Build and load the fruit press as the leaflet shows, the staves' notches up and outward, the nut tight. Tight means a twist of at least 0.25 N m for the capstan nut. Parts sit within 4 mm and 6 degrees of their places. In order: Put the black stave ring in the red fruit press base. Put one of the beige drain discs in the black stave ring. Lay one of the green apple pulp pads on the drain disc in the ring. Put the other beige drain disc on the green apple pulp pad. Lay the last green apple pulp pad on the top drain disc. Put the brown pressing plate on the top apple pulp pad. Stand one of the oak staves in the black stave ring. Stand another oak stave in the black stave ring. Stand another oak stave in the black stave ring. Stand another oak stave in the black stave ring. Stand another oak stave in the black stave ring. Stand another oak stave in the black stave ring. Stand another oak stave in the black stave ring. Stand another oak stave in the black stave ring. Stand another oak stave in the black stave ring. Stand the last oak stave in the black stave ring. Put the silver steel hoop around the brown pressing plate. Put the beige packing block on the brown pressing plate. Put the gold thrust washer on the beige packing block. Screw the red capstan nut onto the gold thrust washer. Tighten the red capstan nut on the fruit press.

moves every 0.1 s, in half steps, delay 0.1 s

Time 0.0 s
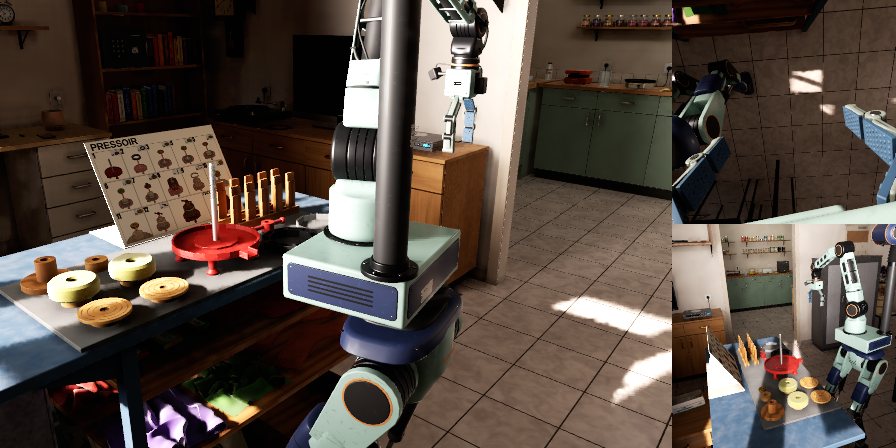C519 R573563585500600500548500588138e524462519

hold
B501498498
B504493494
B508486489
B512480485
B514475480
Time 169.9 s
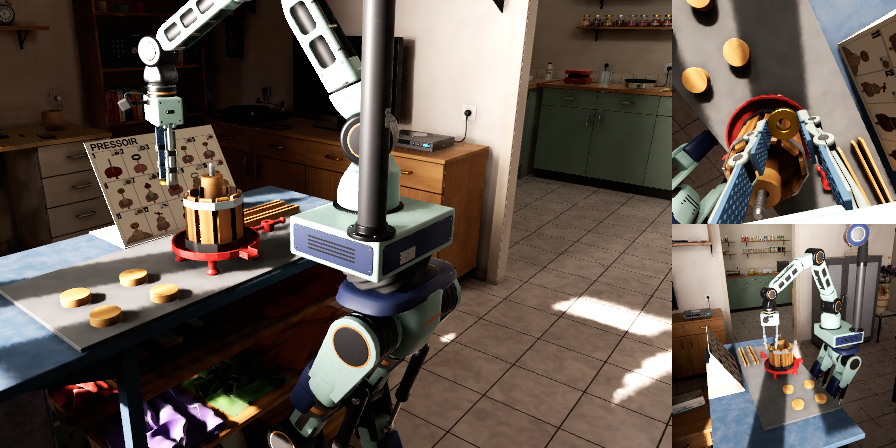C519 R403577576499600500442499582038e474469546

R590422506499492498500
R586430505499492496500
R577448503499492496500
R548490502
R519524501
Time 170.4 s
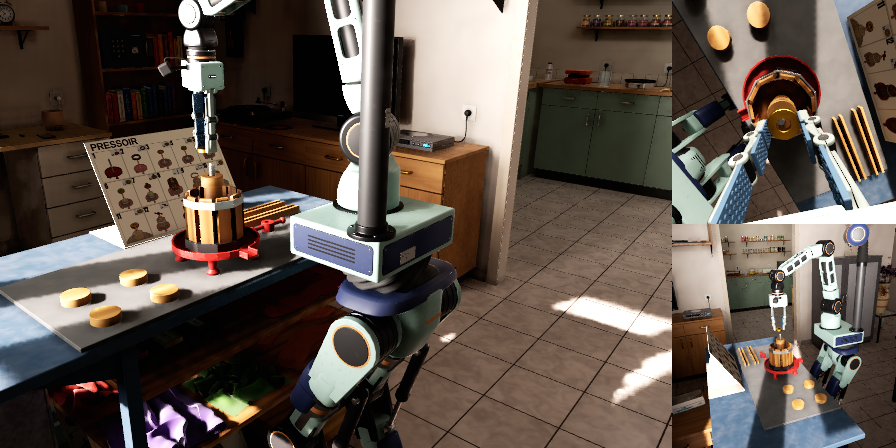C519 R426560577499600500436499577038e499459541

R501526502
hold
hold
hold
hold
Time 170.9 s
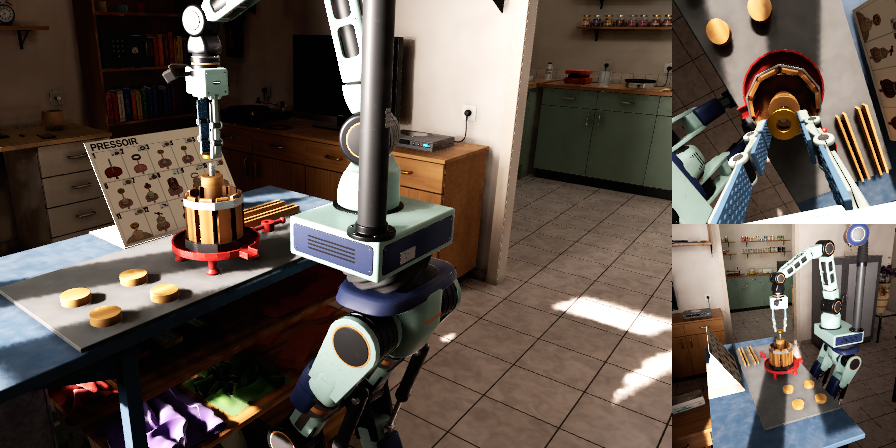C519 R427563577500600500436500577038e499459541

R498510501
R499520502
R499524502
R500524500
R499524498
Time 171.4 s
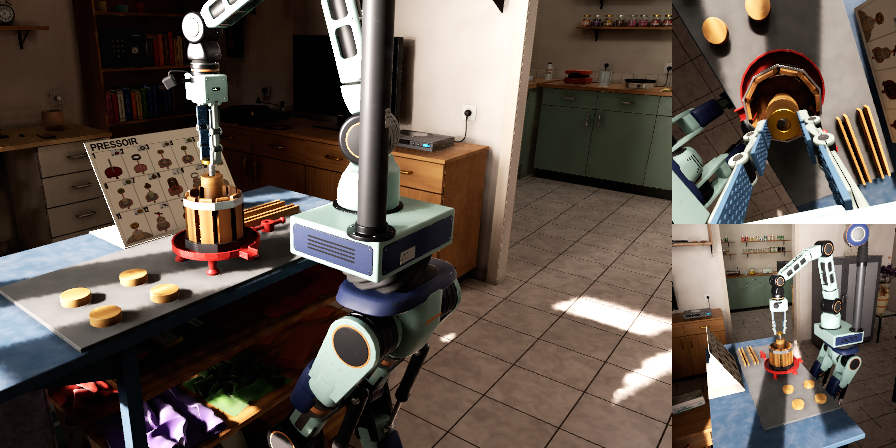C519 R426568578500600500436500577038e497459542

R498526501
R496528501
R496526501
R496516501
hold
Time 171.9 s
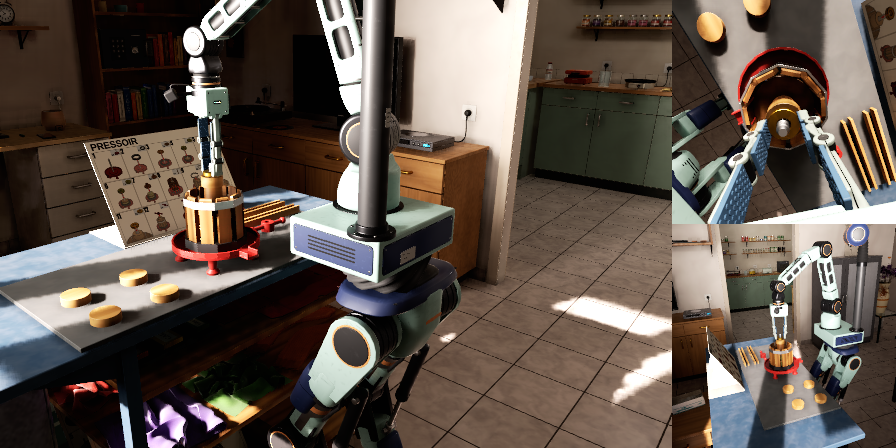C519 R427575577501600500436501577038e494460543

hold
R497502503501500502520
hold
R498500501500500500500
hold
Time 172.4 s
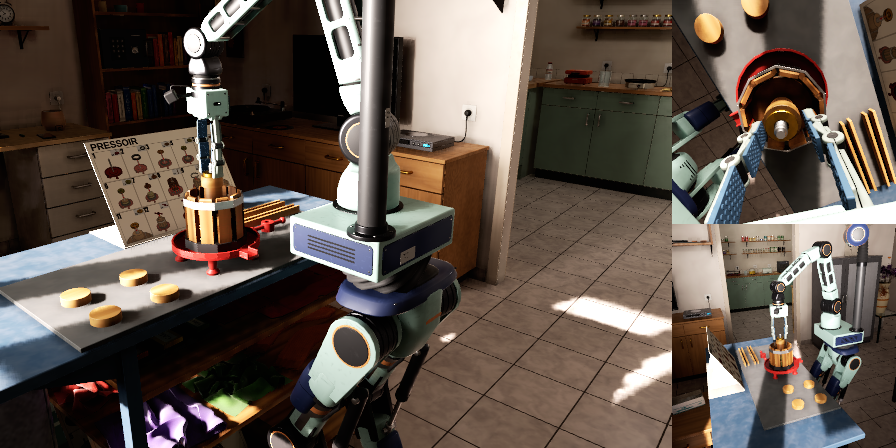C519 R426575578500600500436500577058e494460543

hold
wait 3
R502476499
R505458505
R528480530500496500500
R554518558500494500500
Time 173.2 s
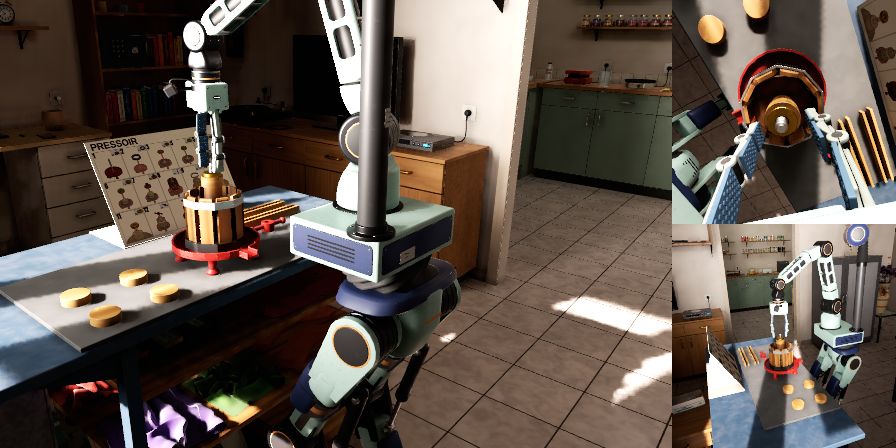C519 R427570578500600500436500577058e496460542

R569544575500492500500
R573554582500490500500
R567558590499490498500e473512530
R554558596501490498500
R539558602502490499500
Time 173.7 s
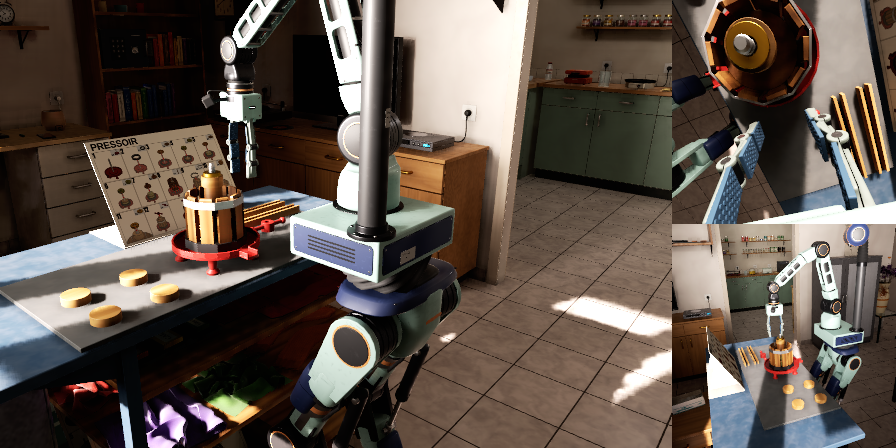C519 R444581598500600499430500572058e495461548

R528558608502490499500
R519562605502492499500
R512568596502492499500
R507578568
R502582539502498501500
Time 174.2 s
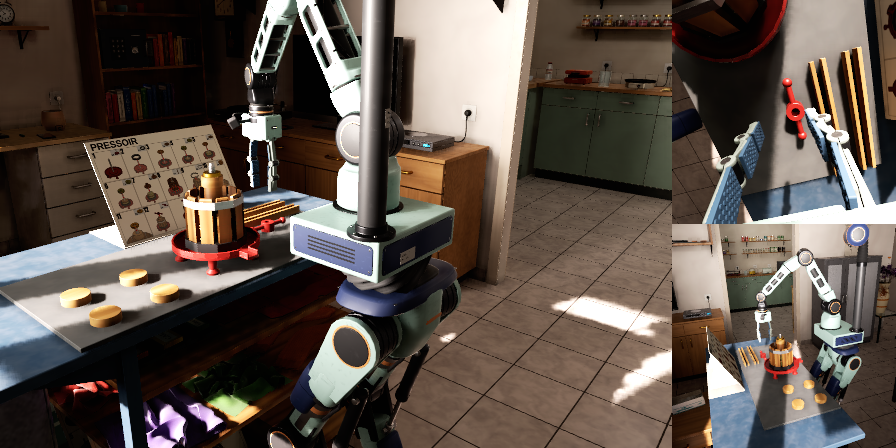C519 R451598626501600499424501565058e482471567

R500572515
R499552502
R499528498
hold
hold
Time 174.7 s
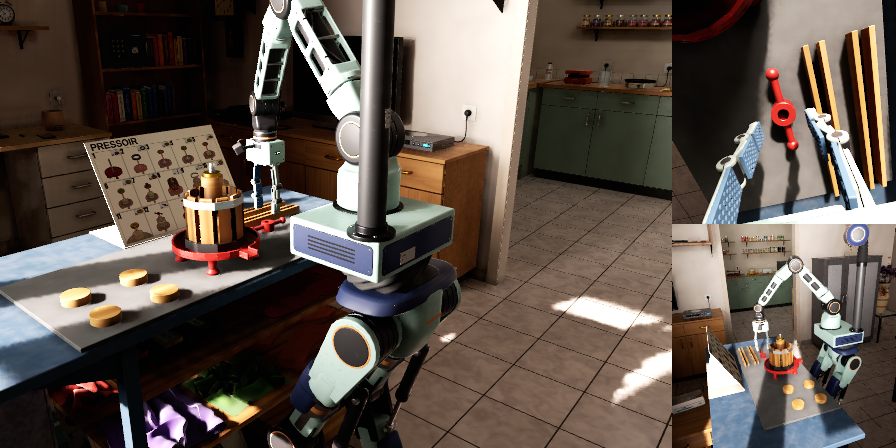C519 R452615631500600499424501565058e477479578

hold
hold
hold
R500520500500498500500
R500538500
R500546500
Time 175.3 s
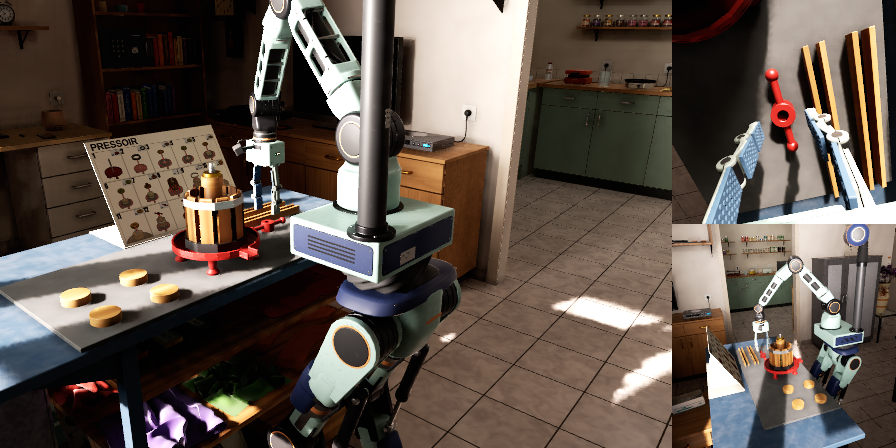C519 R452616631500600500423500564058e477480578

R500544500
R500540500
R500530500e486518510
R500516500
hold
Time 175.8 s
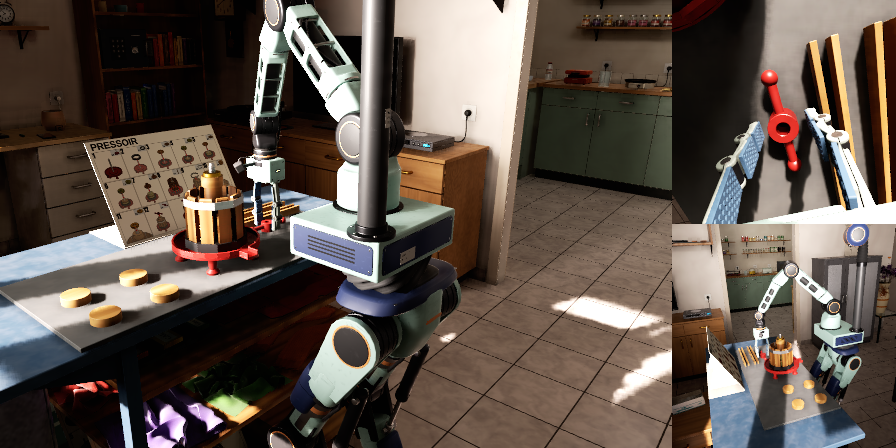C519 R452627631500600499423500564058e473486583

hold
R500500500500500500462
hold
hold
hold
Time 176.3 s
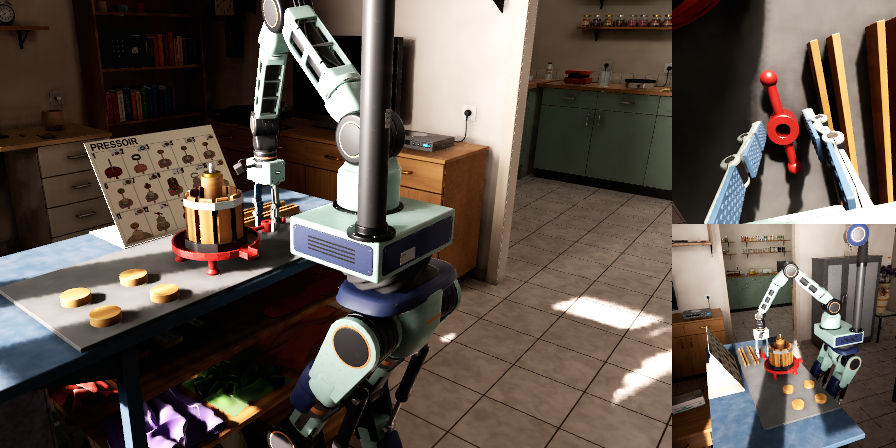C519 R452628631500600500423500564046e473487583

hold
hold
hold
hold
R500478500
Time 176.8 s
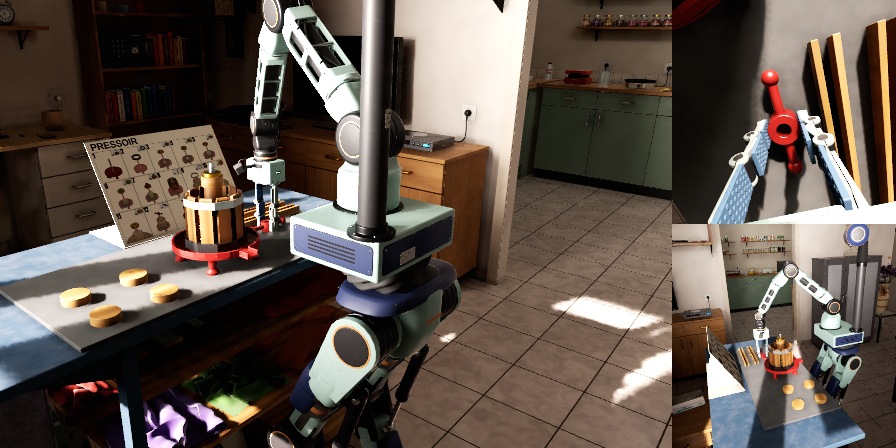C519 R452628631500600500423500564037e473487583

R500454500
R502430499
R502412499
R500396500
R498386499
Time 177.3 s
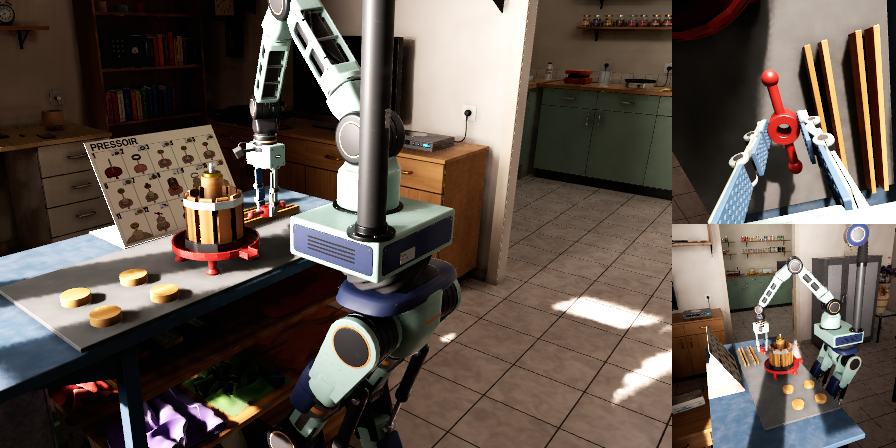C519 R452614631500600500423500564037e477479577

R495382489500498500500
R490386478500496500500
R482390463499494498500
R473400445499490498500
R465416429500486500500
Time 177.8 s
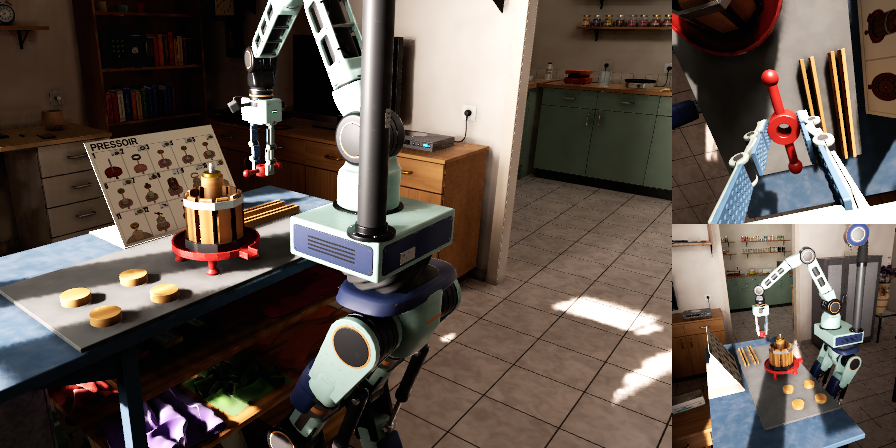C519 R450583626500600500421500562037e489467562

R457432414498484501500
R453448405498484499500
R449460400498482499500
R450468395498480501500
R451472397498482501500
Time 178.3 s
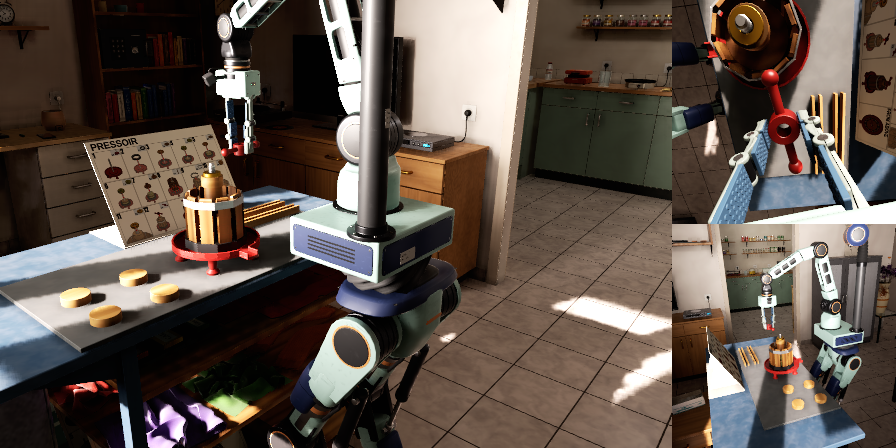C519 R438566603500600500413500549037e497460548

R455474404498484501500
R457478414498484501500
R470496440498488501500
R484514471
R494516491498498501500
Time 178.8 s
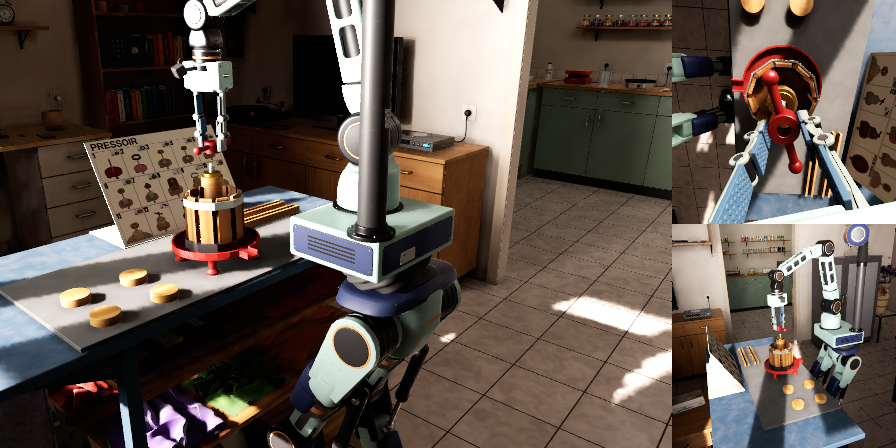C519 R427561579501600500407500536037e500459542

R499504498
hold
hold
R500506500
R502514499
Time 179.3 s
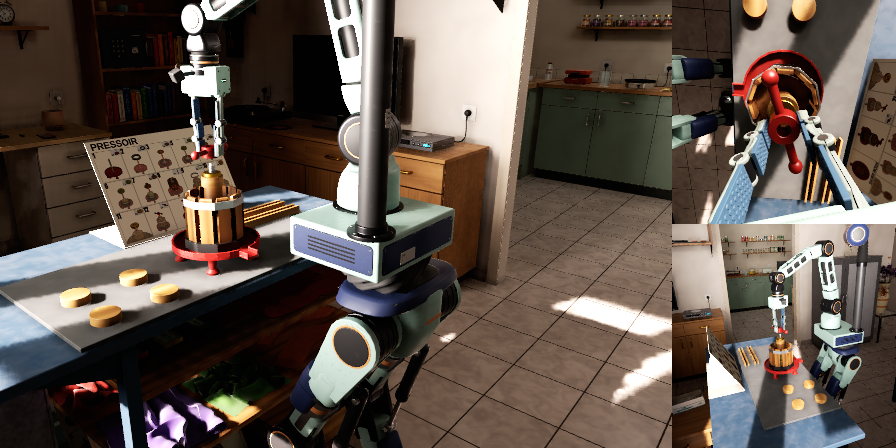C519 R426563578500600500406500535037e499459542

R502516499
R500514500
R500512500
R500512500
hold
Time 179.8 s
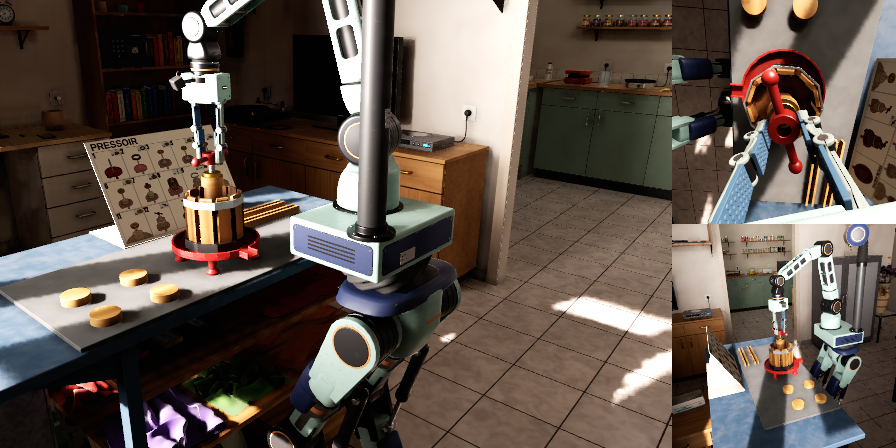C519 R426567578500600499406501535037e498460543

hold
hold
R497500503502518501500
R497500503502538501500
R497500503501560502500
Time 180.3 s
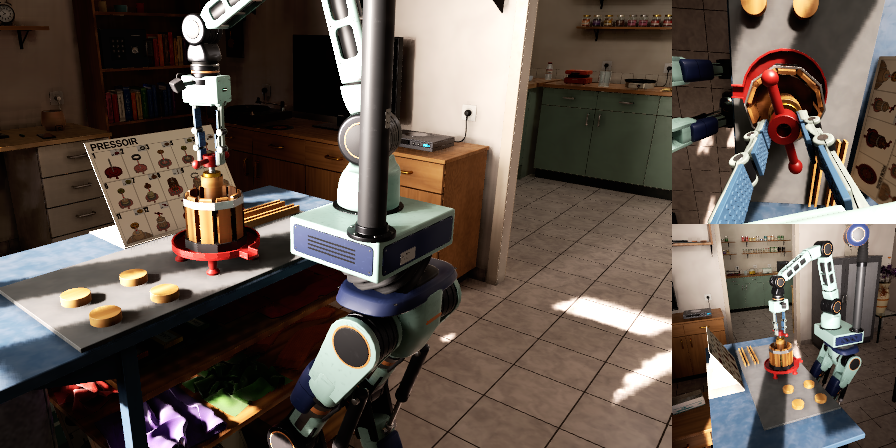C519 R427568577501600499408501540037e497460543

R497500503501578502500
R497500503501592502500
R497500503502600501500
R497500503502600501500e497498488
R497500503502600501500
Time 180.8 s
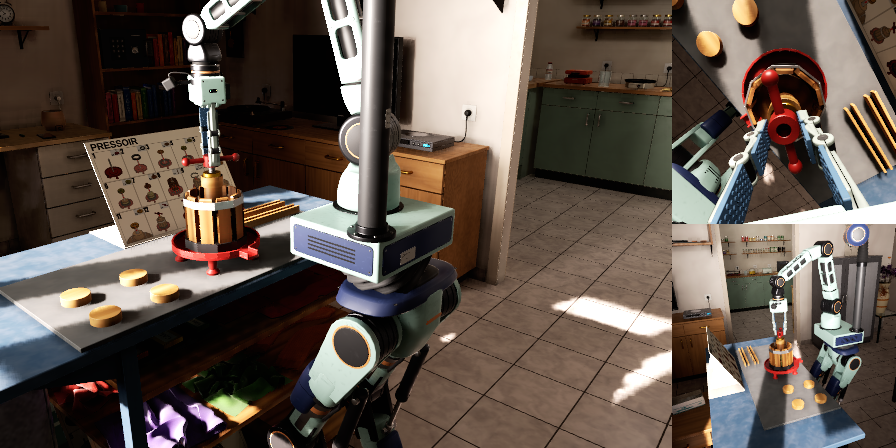C519 R427568577501600499459501591037e497460542

R497500503502600501500
R497500503502602501500
R497500503502592501500
R497500503502582501500
R497500503502560501500
